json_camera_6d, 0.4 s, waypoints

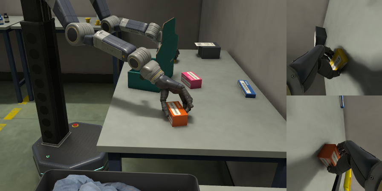R 121 61 959, 13 97 -19, 98 -9 20, 49, tips 16 12 124, 21 75 125, 4 75 125, -13 75 121, -28 90 109. L 150 -222 1568, -7 52 85, -99 5 -11, 49, tips 16 -15 124, 21 -79 125, 4 -79 126, -12 -73 122, -28 -90 109. Base. Camera 1299, 1 -90 -44
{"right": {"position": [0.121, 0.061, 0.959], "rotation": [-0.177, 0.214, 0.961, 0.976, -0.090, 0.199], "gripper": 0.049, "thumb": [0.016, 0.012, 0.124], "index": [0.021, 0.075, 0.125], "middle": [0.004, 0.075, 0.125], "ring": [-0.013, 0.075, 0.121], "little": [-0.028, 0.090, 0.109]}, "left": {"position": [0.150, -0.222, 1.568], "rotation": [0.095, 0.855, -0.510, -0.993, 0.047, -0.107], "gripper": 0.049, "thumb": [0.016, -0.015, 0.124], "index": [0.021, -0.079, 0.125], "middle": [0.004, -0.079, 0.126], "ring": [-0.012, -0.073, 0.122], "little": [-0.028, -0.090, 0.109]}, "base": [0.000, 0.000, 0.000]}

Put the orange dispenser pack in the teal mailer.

{"right": {"position": [0.121, 0.034, 0.946], "rotation": [-0.176, 0.214, 0.961, 0.976, -0.090, 0.199], "gripper": 0.035, "thumb": [0.016, 0.030, 0.122], "index": [0.021, 0.066, 0.123], "middle": [0.004, 0.069, 0.124], "ring": [-0.012, 0.073, 0.121], "little": [-0.028, 0.090, 0.109]}, "left": {"position": [0.151, -0.247, 1.551], "rotation": [0.095, 0.855, -0.510, -0.993, 0.045, -0.109], "gripper": 0.034, "thumb": [0.016, -0.032, 0.121], "index": [0.021, -0.068, 0.124], "middle": [0.004, -0.073, 0.124], "ring": [-0.012, -0.073, 0.122], "little": [-0.028, -0.090, 0.109]}, "base": [0.000, 0.000, 0.000]}
